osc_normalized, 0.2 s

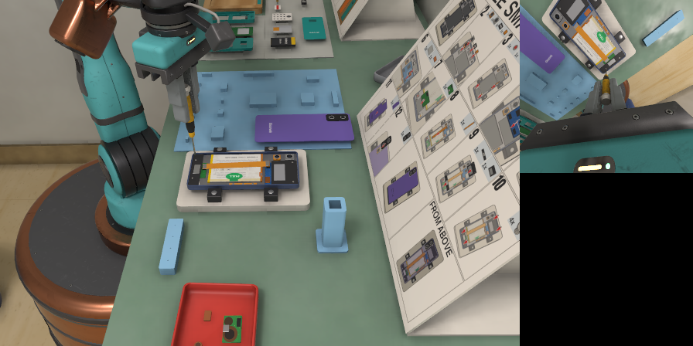R 359 -210 981, 0 0 -100, -11 -99 0, 15. Camera 679 -702 1364, -30 69 -66, 93 37 -3

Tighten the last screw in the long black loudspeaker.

[0.009, -0.013, 0.003, 0.000, -0.004, 0.631, 1.00]
